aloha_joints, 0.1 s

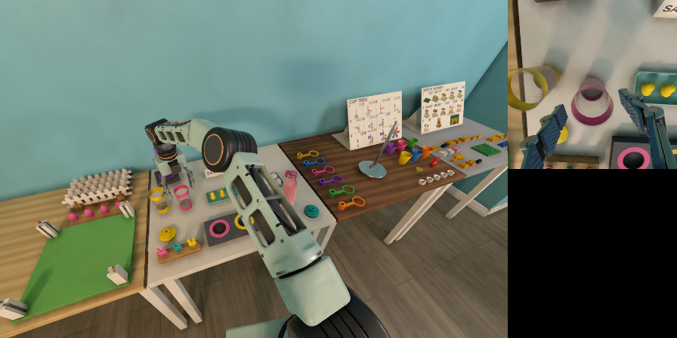R joints -17 67 32 49 -31 71 13, 616 336 118, 1 0 -100, 49 -87 0, 85. Torso joints 375. Base. Camera 3 122 739, 74 -12 -66, -16 -99 0
[-0.303, 1.167, 0.561, 0.853, -0.549, 1.233, 0.227, 0.62, 0.375, 0.000, 0.000, 0.000]

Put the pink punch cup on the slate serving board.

[-0.303, 1.166, 0.560, 0.854, -0.549, 1.233, 0.227, 0.40, 0.375, 0.000, 0.000, 0.000]
